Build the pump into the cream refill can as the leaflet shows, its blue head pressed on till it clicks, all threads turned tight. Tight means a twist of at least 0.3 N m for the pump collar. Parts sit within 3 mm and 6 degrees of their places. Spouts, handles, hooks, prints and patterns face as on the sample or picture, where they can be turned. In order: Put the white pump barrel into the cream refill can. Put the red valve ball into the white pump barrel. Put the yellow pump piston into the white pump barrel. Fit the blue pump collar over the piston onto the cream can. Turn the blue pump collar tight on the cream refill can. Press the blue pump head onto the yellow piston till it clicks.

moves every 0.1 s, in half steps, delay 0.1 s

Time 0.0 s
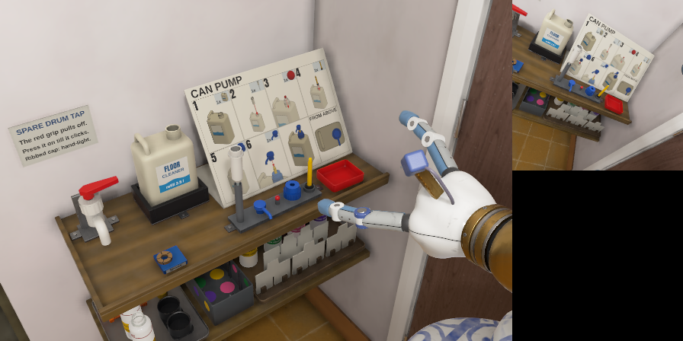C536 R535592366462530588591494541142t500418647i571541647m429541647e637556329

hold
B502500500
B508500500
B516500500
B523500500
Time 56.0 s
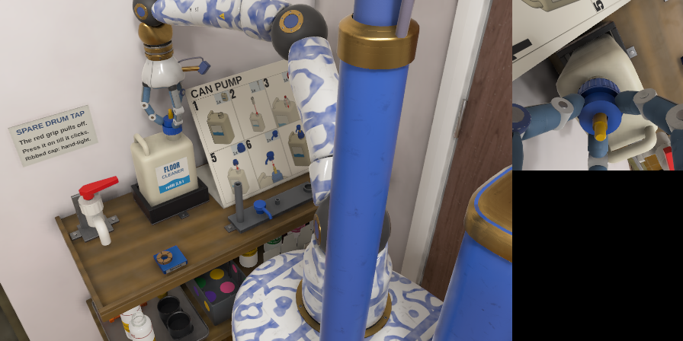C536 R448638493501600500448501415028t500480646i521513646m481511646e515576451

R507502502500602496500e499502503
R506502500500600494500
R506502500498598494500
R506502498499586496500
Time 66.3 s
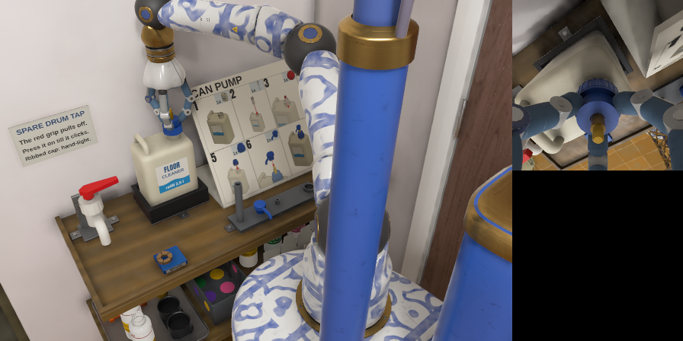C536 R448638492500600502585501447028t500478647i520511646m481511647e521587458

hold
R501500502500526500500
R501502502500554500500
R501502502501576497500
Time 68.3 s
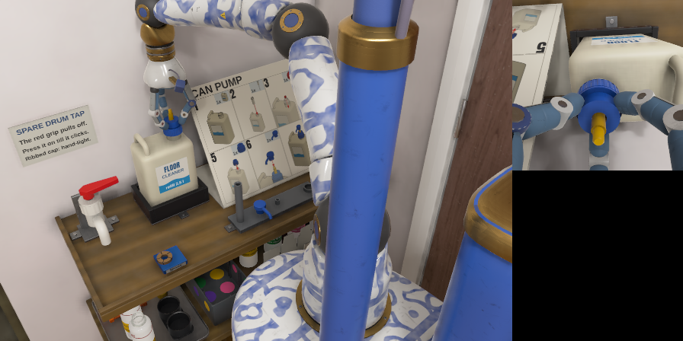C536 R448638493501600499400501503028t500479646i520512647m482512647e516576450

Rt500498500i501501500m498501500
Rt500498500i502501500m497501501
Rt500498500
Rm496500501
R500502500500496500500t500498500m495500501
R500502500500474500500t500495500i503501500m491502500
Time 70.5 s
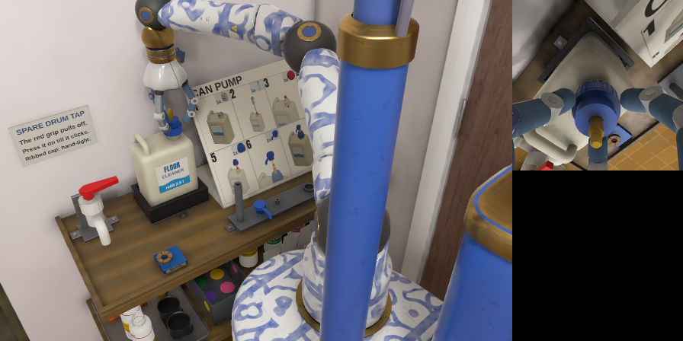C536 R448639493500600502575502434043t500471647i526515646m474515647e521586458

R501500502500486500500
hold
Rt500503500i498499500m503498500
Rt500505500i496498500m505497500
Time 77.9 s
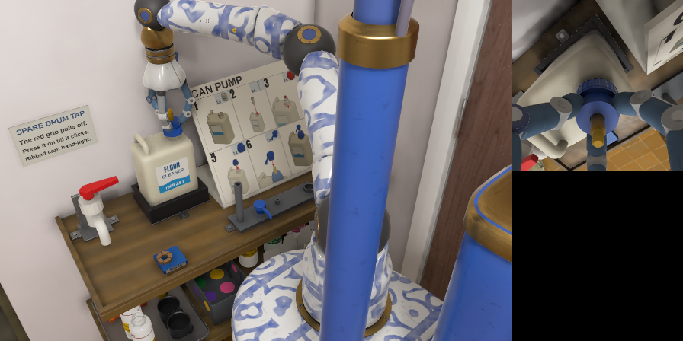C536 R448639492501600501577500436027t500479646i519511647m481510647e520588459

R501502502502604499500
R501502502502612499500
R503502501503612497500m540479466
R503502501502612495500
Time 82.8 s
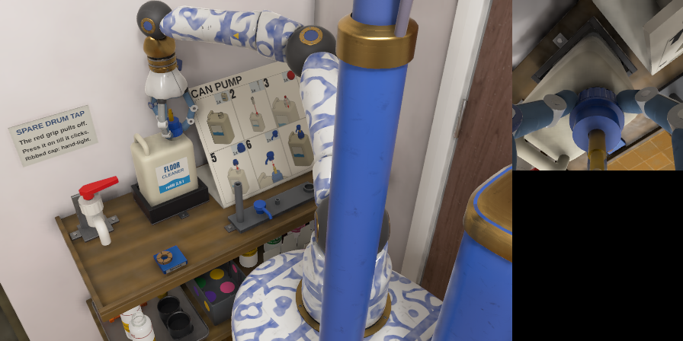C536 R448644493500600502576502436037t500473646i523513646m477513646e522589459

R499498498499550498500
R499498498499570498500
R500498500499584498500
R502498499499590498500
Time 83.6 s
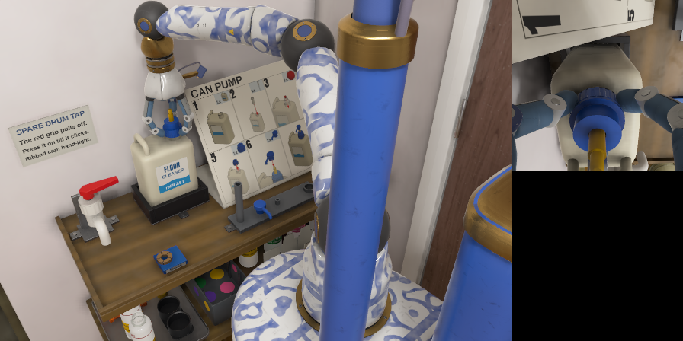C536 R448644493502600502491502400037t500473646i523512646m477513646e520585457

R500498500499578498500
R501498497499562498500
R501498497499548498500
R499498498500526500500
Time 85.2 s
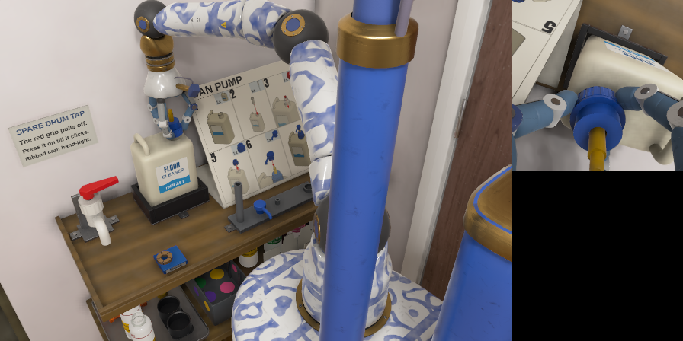C536 R448644493502600499407502463037t500473646i525511646m479515645e516579453

R499498498500518500500i459483470m534475473
R499498498500536500500
R499498498500540500500
R500498500500534500500
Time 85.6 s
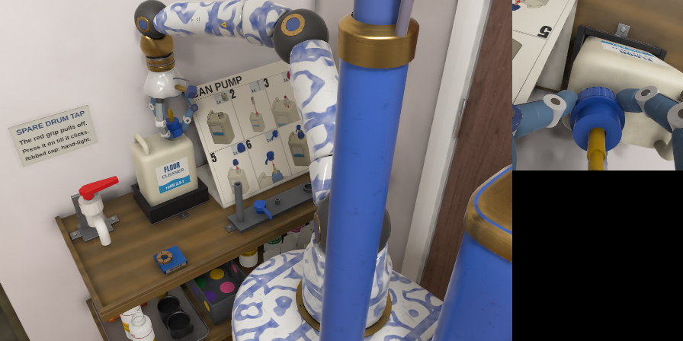C536 R448644493502600499403502475036t500473646i523513646m477513645e516579453

R500498500500520500500
hold
hold
R498498501497516499500i462479471m537478473
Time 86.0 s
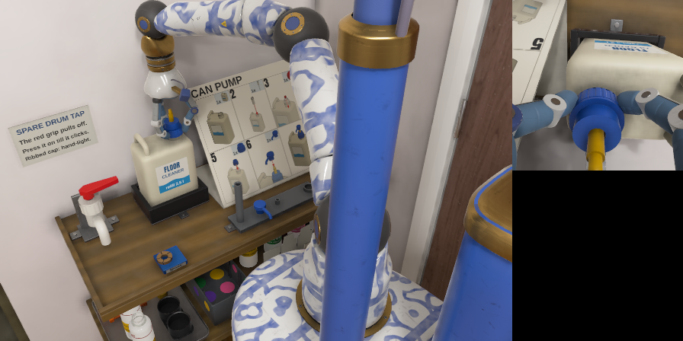C536 R448644493502600499400501490037t500473646i522514646m476512645e516578452

R498498501497532499500
R500498500500536500500
R500498500500532500500
R499498498500520500500
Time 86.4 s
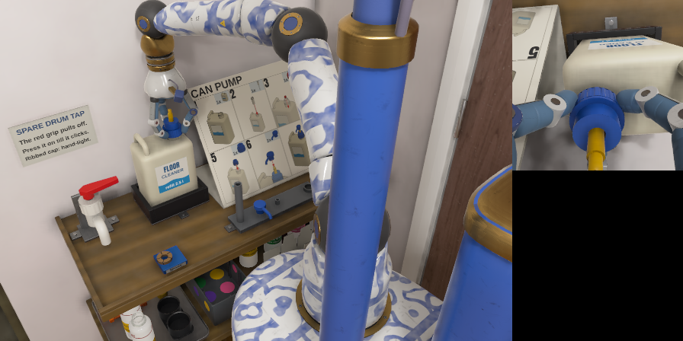C536 R448644493501600498400501508036t500473646i523512646m477513645e516578452

hold
Ri458483470m533475474
hold
hold
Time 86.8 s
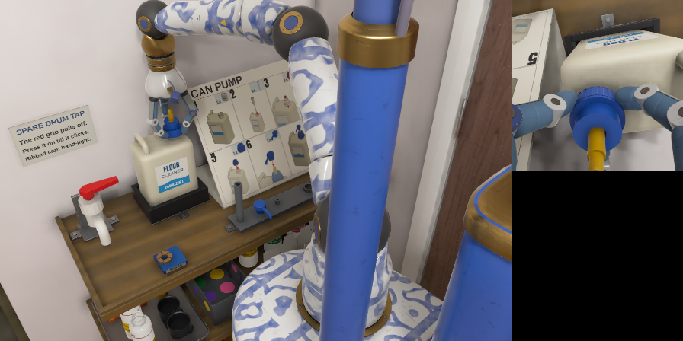C536 R448644493501600499401501516036t500473646i525510646m479515645e516577452

hold
R499498496i458484470m533474474
hold
hold
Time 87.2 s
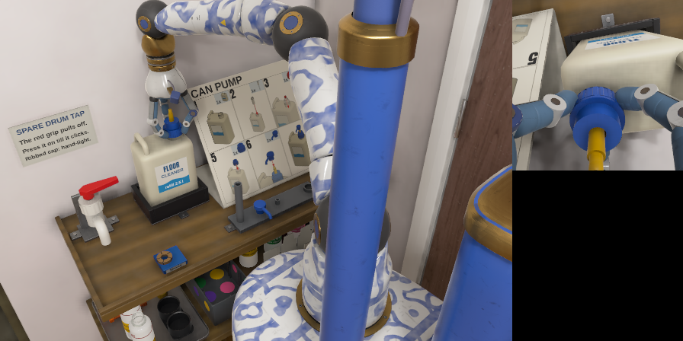C536 R448644493501600499401501516036t500473646i524511646m479514645e516577452

Rt500517493i476490489m519486490
Rt500499500i500499500m501500500
Ri501500500m499500500
Rt500499500i501501500m499500500
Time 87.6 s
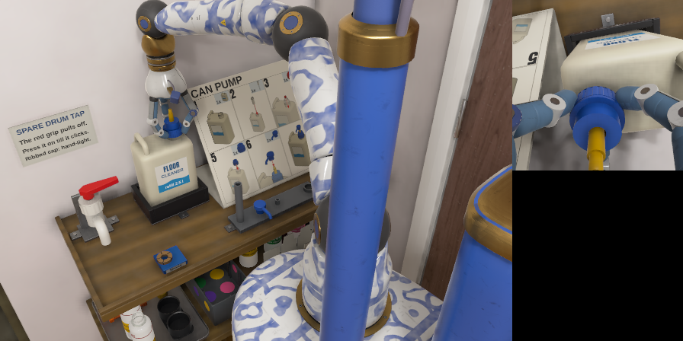C536 R448644493501600499401501516038t500472646i525511647m478515646e516577452

Rt500499500i501501500m499500500
Ri501501500
Rt500500499m500500499
Rt500500499
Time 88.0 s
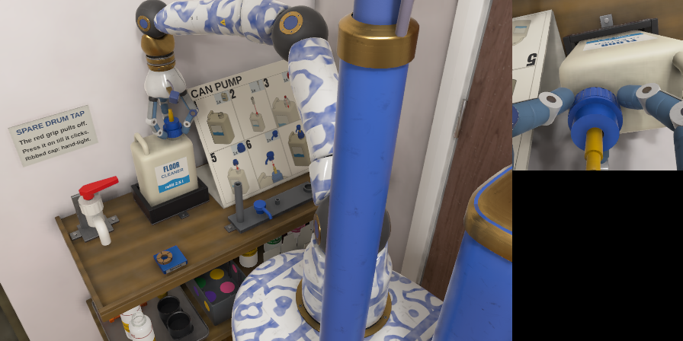C536 R448644493501600499401501516043t500469647i527512647m475516646e516577452

R500500500498484501500t500497500i503503500m498502500
R500500500498456501500t500496500i503504500m496502500e499506503
R503500501500426500500i502504500m496502501
R502500499501406502500t500499500i501503500m497500501
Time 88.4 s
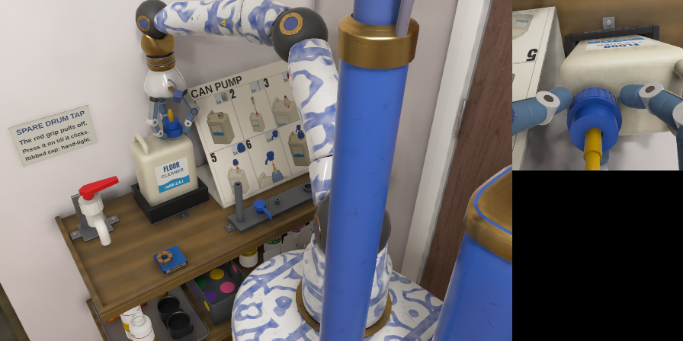C536 R448644493501600498400501502048t500467646i529514647m473517646e516578452

R500500500501394502500
R501500502501388502500e507514512
R500498500501394502500
R502498499499406503500
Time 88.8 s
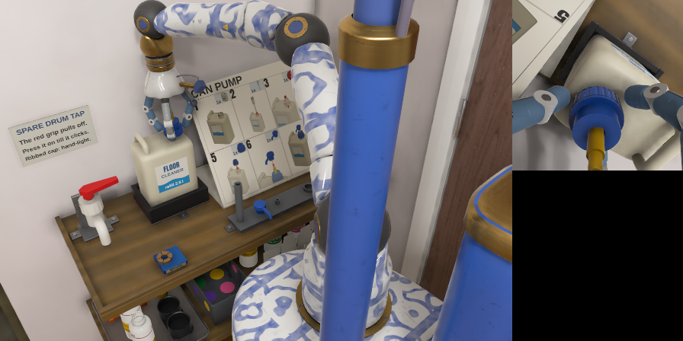C536 R448644493502600500425502434052t500466646i530517647m470517647e517581455

R503500501499426503500
R501500502501442502500
R500498500500460500500
R499498498500474500500
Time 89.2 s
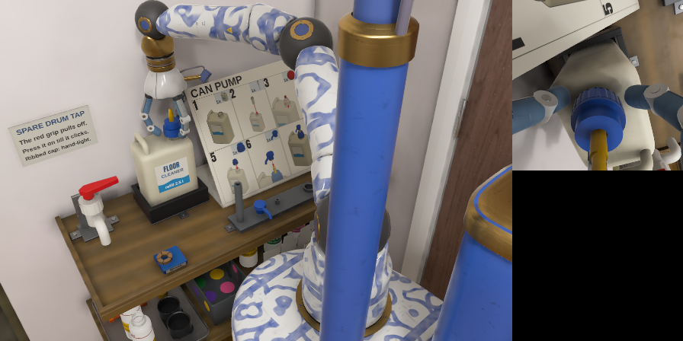C536 R448644493502600501473501404052t500466646i530517647m470517647e519584457

R500500500500486500500
R500498500500494500500
R500498500
hold
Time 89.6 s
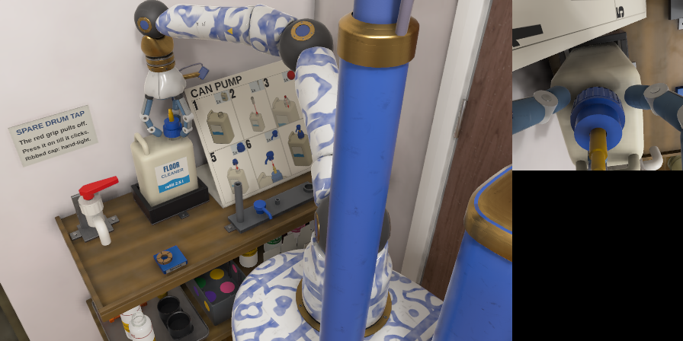C536 R448644493502600501486501401052t500466646i530517647m470517647e519585457

Rt500504500i495498500m504497500
hold
Rt500504500m504497500
Rt500504501i496497500m505498500
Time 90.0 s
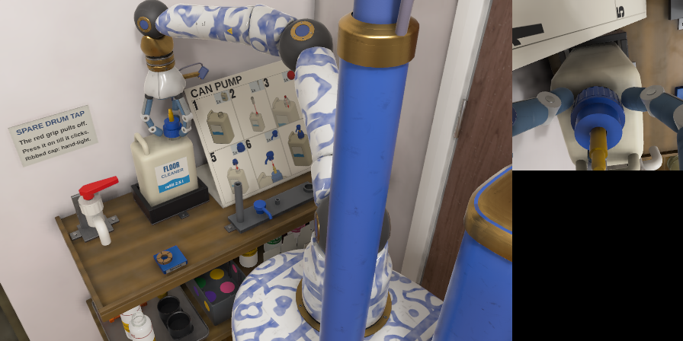C536 R448644493502600501486501401045t500469646i526515647m473515647e519585457

Rt500504501i496497500m505498500
Rt500504500i500499500m501500500
Rt500507497i491495496m509495496
Rt500519491i475486486m525486486
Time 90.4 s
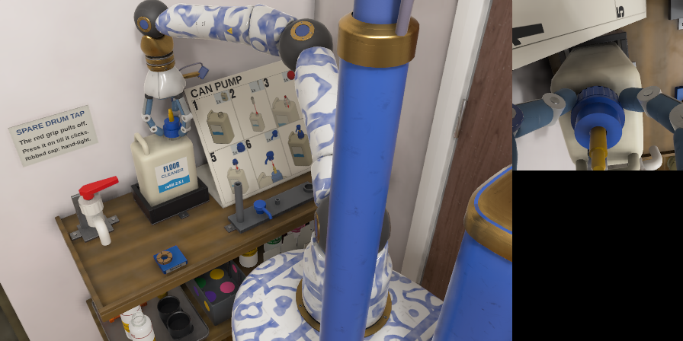C536 R448644493502600501486501401041t500472647i525515647m475514647e519585457

Rt500530484i462479474m537479474
Rt500532482i460477471m539478471
Ri461477471
hold
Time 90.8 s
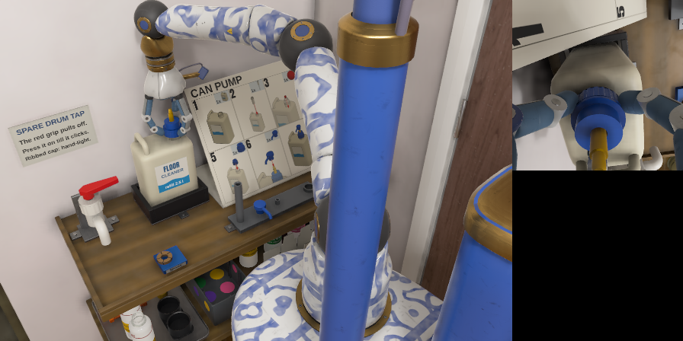C536 R448644493502600501486501401037t500474646i523514646m477513646e519585457

hold
hold
hold
R501496497
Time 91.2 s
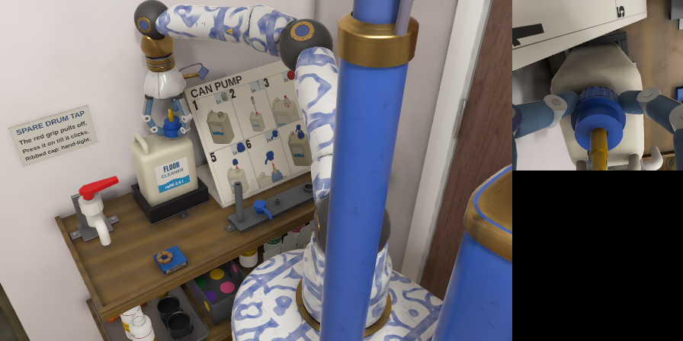C536 R448644493502600501486501401037t500474646i523514646m477513646e519585457

hold
hold
hold
R502496499500518500500
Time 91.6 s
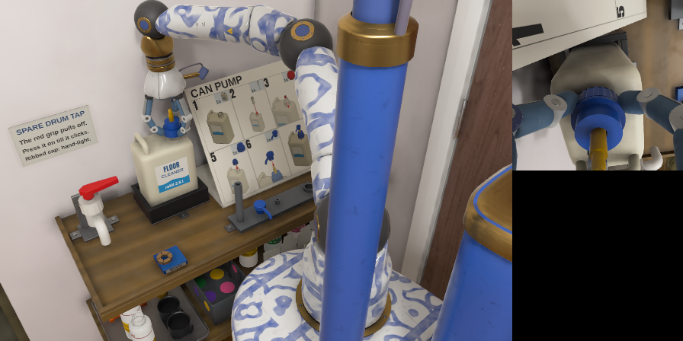C536 R448644493502600501486501401037t500474646i523514646m477513646e519585457

R502496499500536500500e494488491
R501496497500540500500
R501496497501534497500i460480472m535476473
R504496499499522498500i457482471m532474474
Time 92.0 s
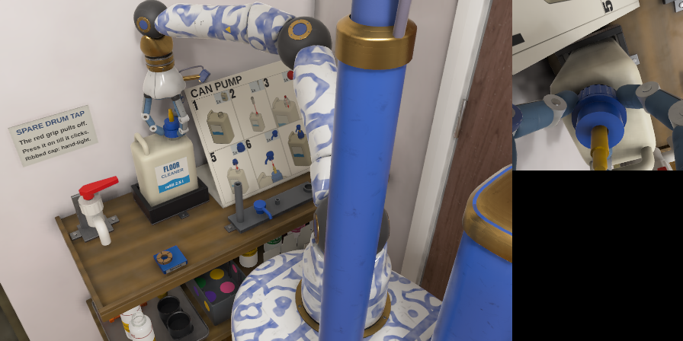C536 R448644493502600501465501406037t500474646i527510646m482516645e519583456

R503496497500510500500
Ri456485470m530471473
hold
Ri456486471m530470473
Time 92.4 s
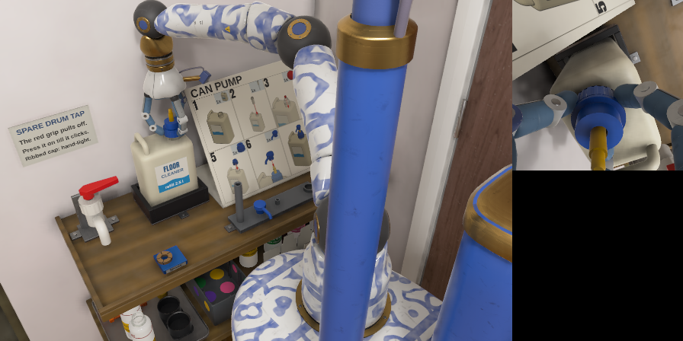C536 R448644493502600501460502409036t500474646i526509646m481517645e518583456

hold
Ri456487471m530469473
hold
Ri455488470m530468472
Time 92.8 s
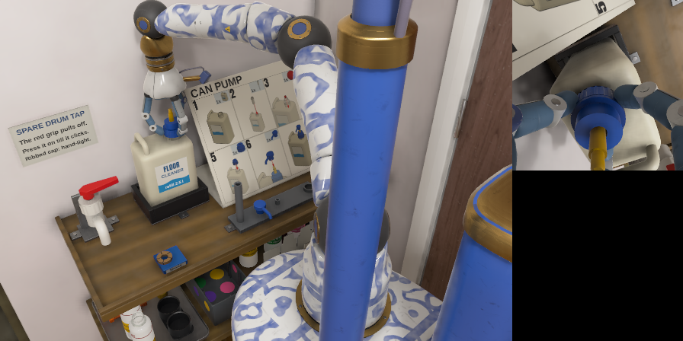C536 R448644493502600501460502408036t500474646i526509646m481517646e518583456

hold
Rt501531482i455489471m529467472
hold
Ri455490471m529466472
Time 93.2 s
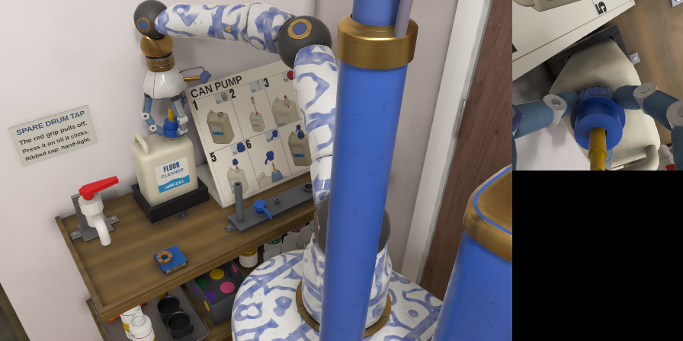C536 R448644493502600501460502408036t500474646i525509646m480517646e518583456

R500496500500508500500
R500496500500522500500t501531482m529465471
R500496500500532500500t501531483i455491471
R500496500500534500500
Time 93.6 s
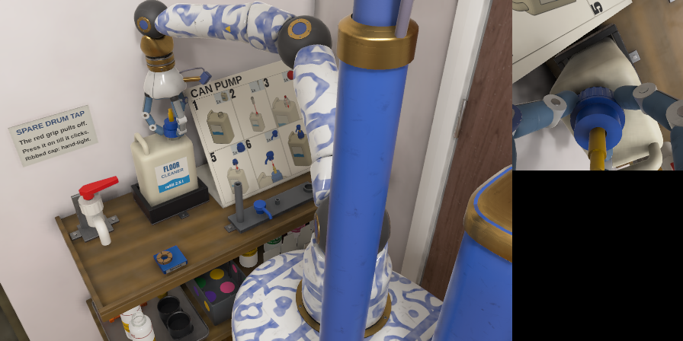C536 R448644493502600500453502412036t500474645i525509646m481517646e518583455

R500496500500530500500t501531482i454494471m527462470
Rt501531482i454496471m526460470
hold
Rt501531483i453498472m525457470
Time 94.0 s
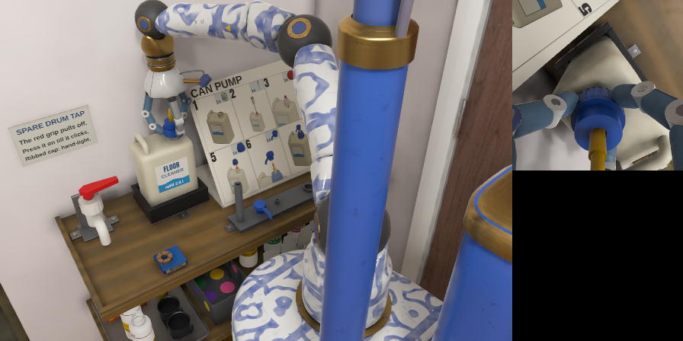C536 R448644493502600500442501419036t500474645i525507646m482520645e518582455

Rt501531483i453499472m524456470
Rt501531483m524455469
Rt501531483i453500472
Rt502531483i452501472
Rt502531482i452501471
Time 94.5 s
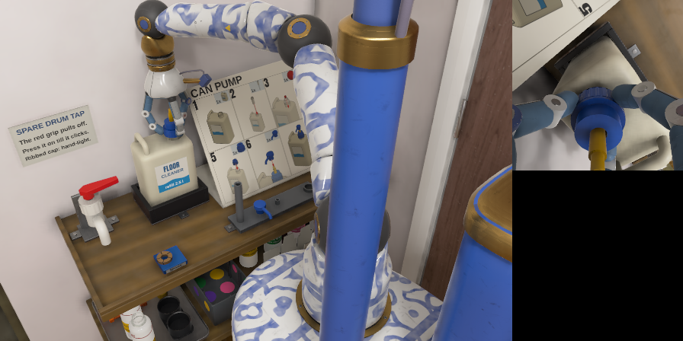C536 R448644493502600500442501418036t500474645i525507646m482520645e518582455

Rt501524488i458495476m526464474
Rt500509497i485499495m511489495
Rt500499500i501500500m500501500
Rt500499500i501501500m499500500
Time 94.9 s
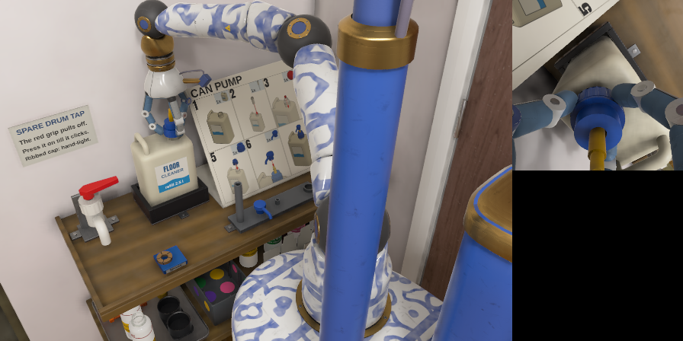C536 R448644493502600500442501419038t500473646i526507646m483521646e518582455

Rt500499500i500502500m497500500
Rt500499500i500502500m497499500
Rt500496500i503505500m493501500
Rt500494500i504507500m491498500
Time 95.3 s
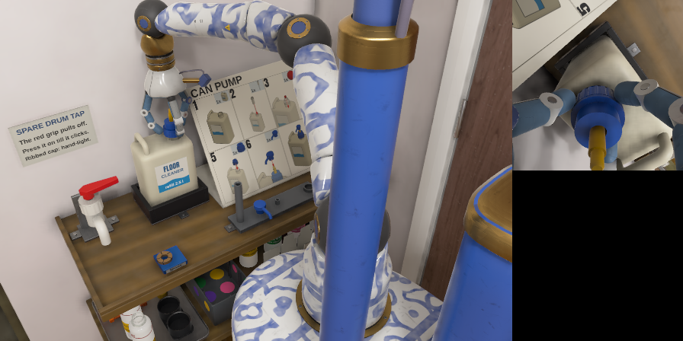C536 R448643493502600500440501420043t500470646i529508646m480522646e518582455

Ri502508500m493497500
Rt500499500i500505500m495496500
R500498500
R500488500i499501500
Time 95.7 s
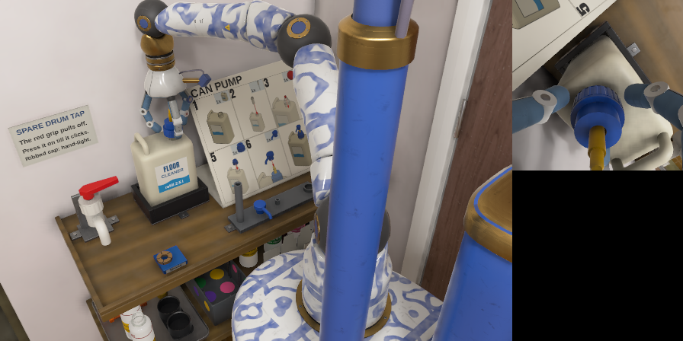C536 R448643493502600500440501420052t500465646i531516646m472519646e518582455

R500472500t500501501i498500501m501498501
R501454497502498499500t500504501i496499501m503497501
R503438497503496501500i496498500
R510430492509490507500t500501499i498499499m501499499
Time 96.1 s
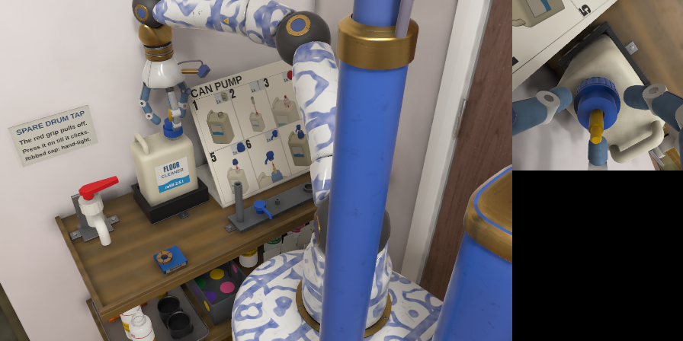C536 R448636493502600501440502420048t500468647i528516647m473516647e517580454

R520430486513482512500t500507498i490495497m509495497e548448470
R537440473516478513500t500502500i498499500m502499500e571442463
R546456465518476512500t500505499i495497499m505497499
R557480458519476510500t500498501i503501501m498501501
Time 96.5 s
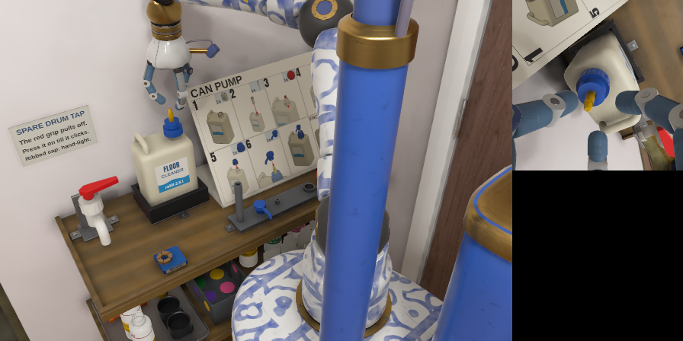C536 R453623489494599511451506413037t500473646i522513646m477513646e527571448

R560498455521474509500i502501501m498501501
R560512455519472505500t500498501
R559522458519470503500
R557532460517468500500
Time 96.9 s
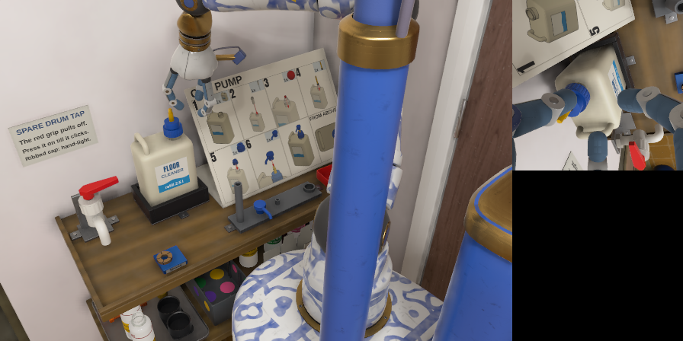C536 R465623480485596524469518407040t500472647i524514647m476514647e548562437

R557538460514468497500
R554542464510468494500
R552544469509468490500e556522491
R551548471508468488500
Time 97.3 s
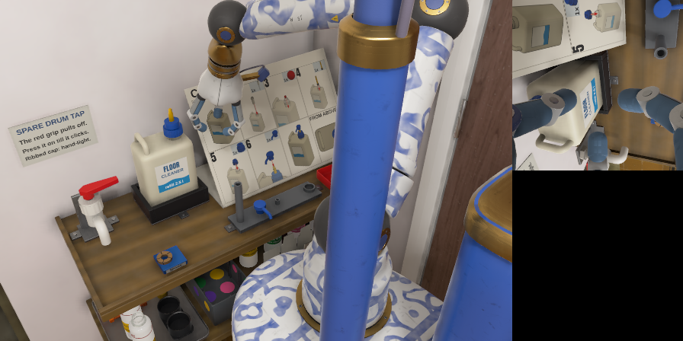C536 R477632472482594530492529405040t500472647i524514647m476514647e564563430

R549554472506466487500
R546556475503466486500
R544558481500468485500
R541562484495470483500e522528513
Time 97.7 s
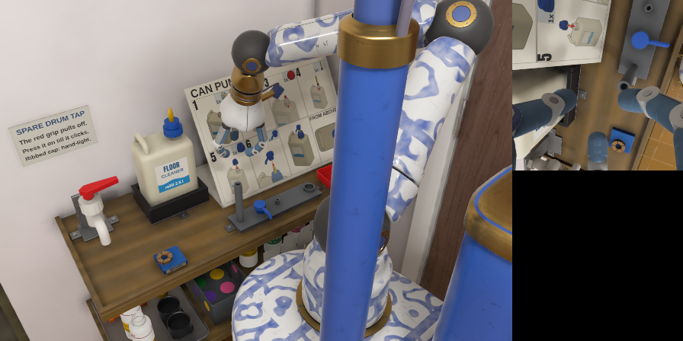C536 R487643466484594529519532407040t500472647i524514647m476514647e574568429

R537562490493470481500e513532523
R533566496489470483500e507534529
R529568502484472482500e501534536
R523570508483474483500e492540546
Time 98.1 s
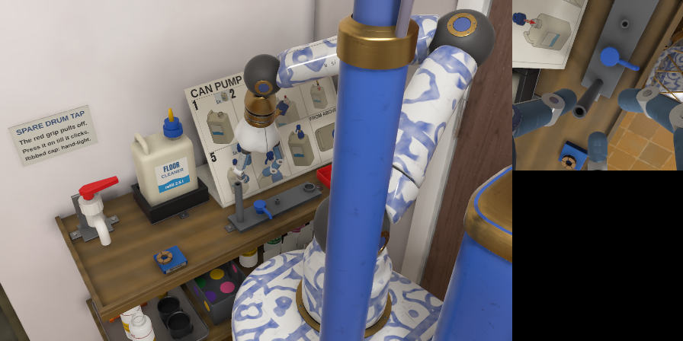C536 R495657464490597520542522412040t500472647i524514647m476514647e577575433

R516572518482474486500
R507570529483476490500
R499566535484480491500
R495550532489486494500
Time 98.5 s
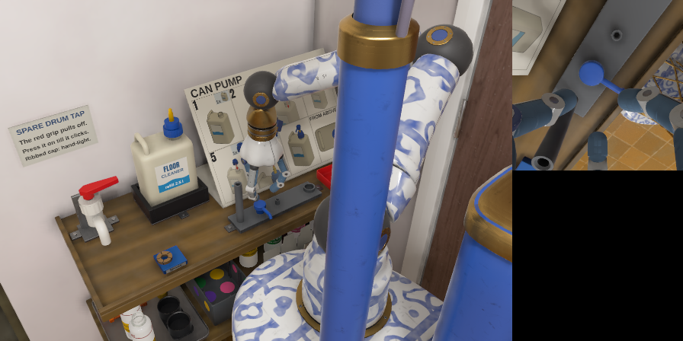C536 R498673468497600505559506420040t500472647i524514647m476514647e575584443

R495530521494492496500
R497514510
R498504505
R499498503500500500500
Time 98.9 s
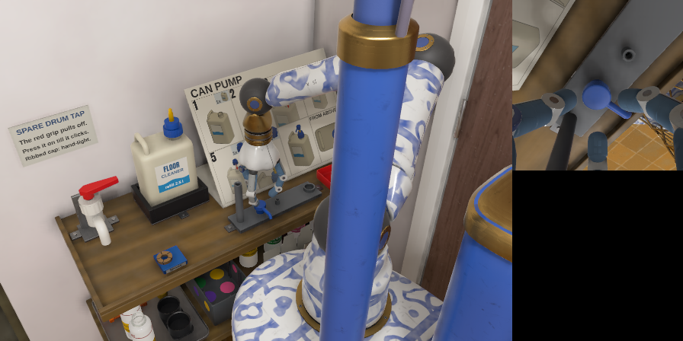C536 R497679472500600501563501423040t500472647i524514647m476514647e571590449

R500498500
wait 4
R500500500
hold
hold
R498510501
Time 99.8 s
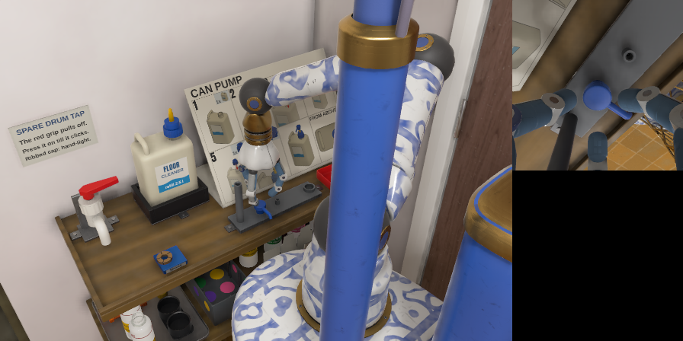C536 R497679472500600501563501423040t500472647i524514647m476514647e571590450

R498520501502500499500
R498528501
R500532500
R500528500
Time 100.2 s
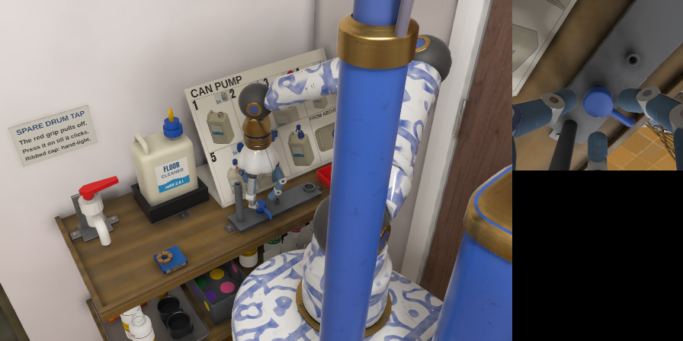C536 R497682472500600501563501423040t500472647i524514647m476514647e570592451

R501520502
hold
R500502500
hold
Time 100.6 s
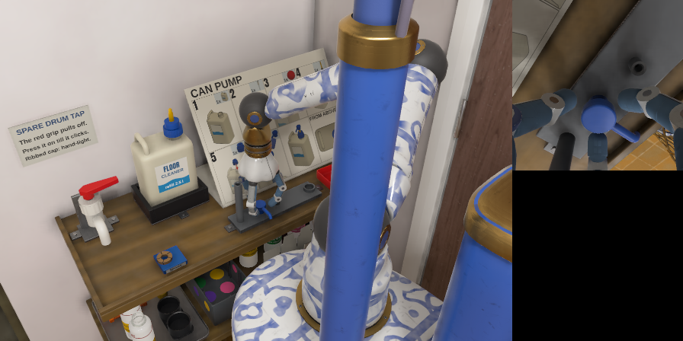C536 R497687472500600501563501423040t500472647i524514647m476514647e569594452

Rt500505500i495497500m504497500
hold
Rt500505500m505497500
Rt500505500i495497500m505498500
Rt500505500i495497500m505498500
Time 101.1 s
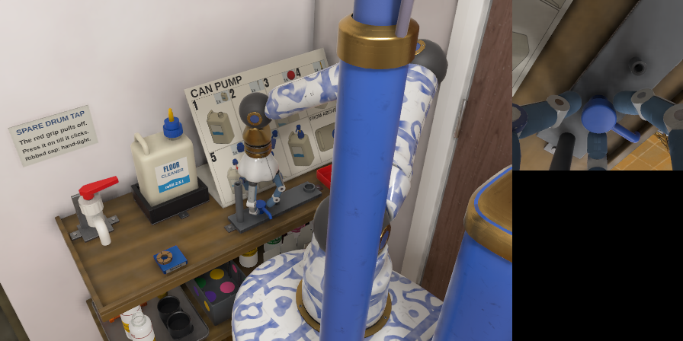C536 R497687472500600501563501423031t500476647i520511647m479512647e569594452

Rt500505500i498499500m505498500
Rt500501499i497499499m502499499
Rt500506497i491495496m509495496
Rt500510495i485492492m514492492
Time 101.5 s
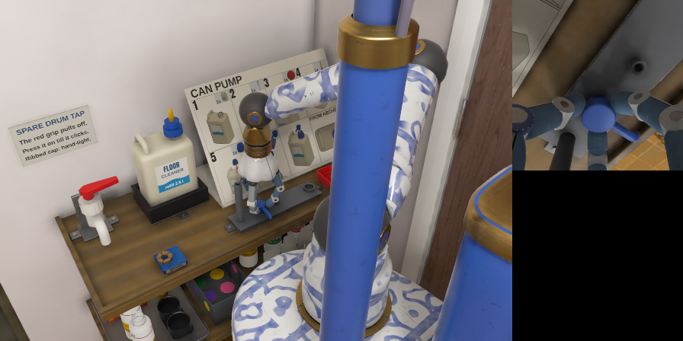C536 R497687472500600501563501423026t500480647i519510647m481511647e569594452

Rt500509496i486493493m513493493
hold
Ri488493494
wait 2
R500486500
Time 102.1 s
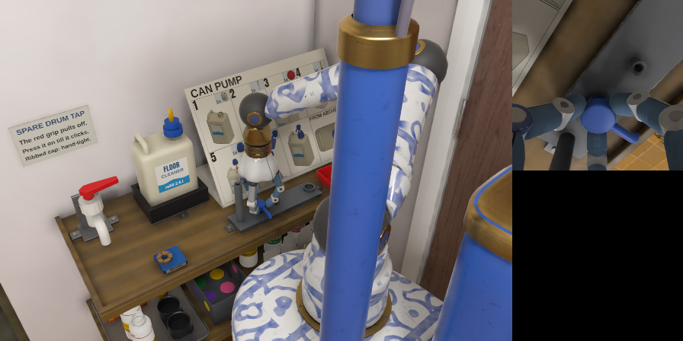C536 R497687472500600501563501423024t500481646i518510647m482510646e569594452

R502472499
R503462501504500500500
R505456502507500502500e513476480
R509442505515500505500e527470466
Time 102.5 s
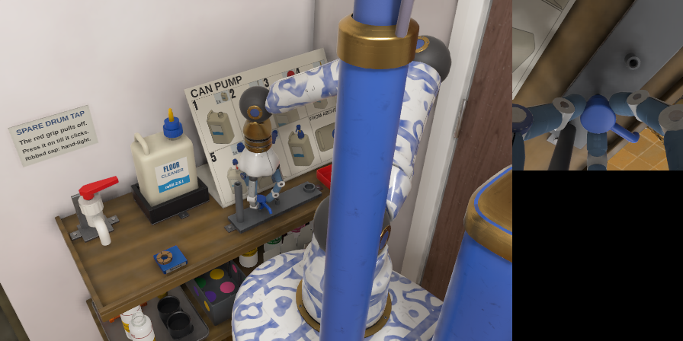C536 R497682473500600503563502423024t500480646i518509647m482510646e570591450

R510430509525500509500
R506424510531500514500t500509496i486493493m513494494
R502424510533500513500t500510495i485493492m515493493
R494422513533500513500t500512495i483492491m516492492e527462444
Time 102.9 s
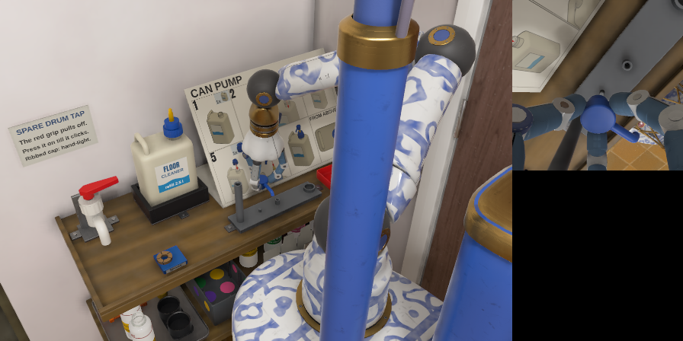C536 R499668475494598519563519424024t500481646i518509647m482510646e577583441

R487420516534500515500i482491491m517492491e524470452
R476412520529500514500i483491491e513474463
R464408523522498513500e498478479
R446410528511498511500e477482502
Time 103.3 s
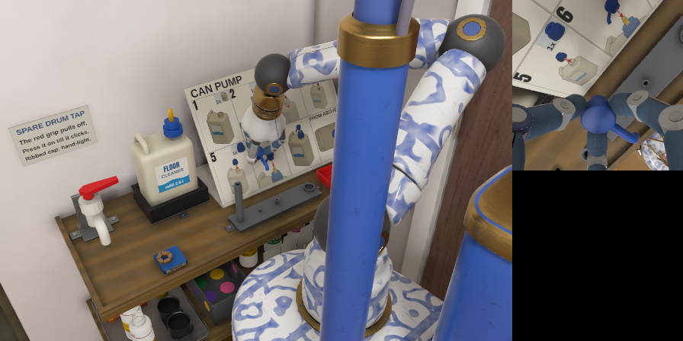C536 R496650478485590541560541432023t500481646i517510646m482510646e581575430

R434416530501498508500e458482523
R422426531491498504500e433484542
R415438529482498498500e414488553
R412452528474498493500e395494561
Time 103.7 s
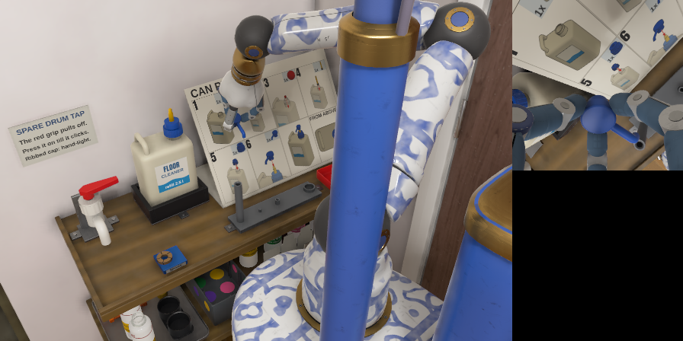C536 R483632484480588543559546433023t500481646i517510646m482510646e573571434

R416462527469498486500e382502561
R421472523468500485500e375510558
R422480520470500484500
R422484520473500481500
